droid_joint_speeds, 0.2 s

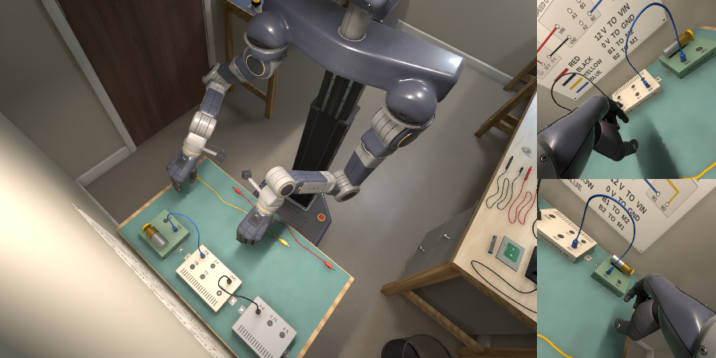R joints 89 43 -101 118 21 -70 34, 438 -270 931, 4 -3 -100, 100 -8 4, 20, tips 16 22 124, 15 71 126, 6 43 74, -10 40 65, -22 39 59. L joints -31 16 -5 103 -17 -86 26, 454 8 931, 0 2 -100, -100 9 0, 21, tips 15 -22 125, 15 -72 125, 7 -43 74, -10 -41 66, -22 -39 58. Torso joints 651. Base. Camera 704 167 1819, -45 -22 -87, -56 82 8

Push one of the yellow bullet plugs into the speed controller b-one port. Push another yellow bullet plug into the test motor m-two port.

[0.54, 0.14, -0.89, 0.50, -0.77, -0.28, 0.18, 0.79, 0.000, 0.000, 0.000, 0.000, 0.000, 0.000, 0.000, 0.000, 0.000, 0.000, 0.000, 0.006, 0.000, 0.000, 0.000, -0.19, -0.48, -0.27, 0.48, -0.71, -0.41, 0.00, 0.79, 0.000, 0.000, 0.000, 0.000, 0.000, 0.000, 0.000, 0.000, 0.000, 0.000, 0.000, 0.000, 0.000, 0.000, 0.005, 0.003, 0.000, 0.000, 0.00]
